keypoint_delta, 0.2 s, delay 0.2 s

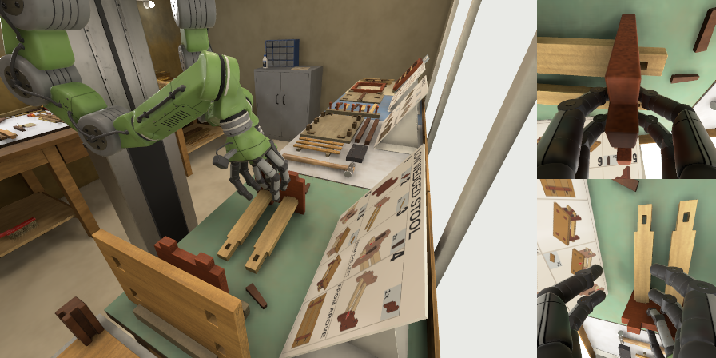R -19 306 451, 31 95 -5, -82 29 49, 57, tips 19 -37 147, 18 37 146, -18 37 146, -18 -37 146. L 14 388 609, 41 90 -12, 48 -10 87, 11, tips 19 13 146, 18 -14 146, -18 -14 145, -18 13 145. Base. Camera 485, -2 52 85, 100 4 0

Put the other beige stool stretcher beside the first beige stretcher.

R489484497516487488513502491i500501500m500501500r500500500 L495501490501499501511499520t500471483i500544469m500542471r500460474
